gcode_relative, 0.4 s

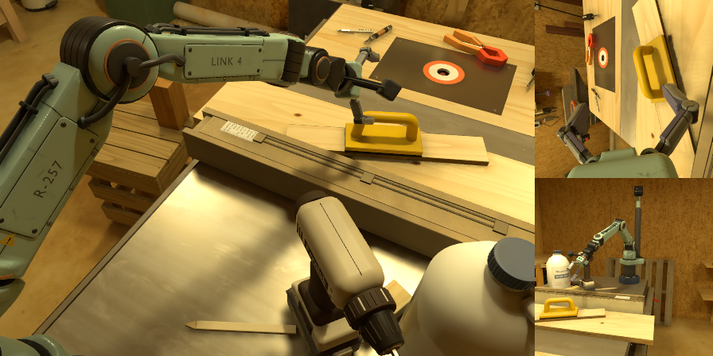R 350 -548 1073, 36 -71 -61, -67 26 -69, 92. Camera -173 -257 1517, 64 -12 -76, -23 -97 -4

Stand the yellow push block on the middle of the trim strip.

M2
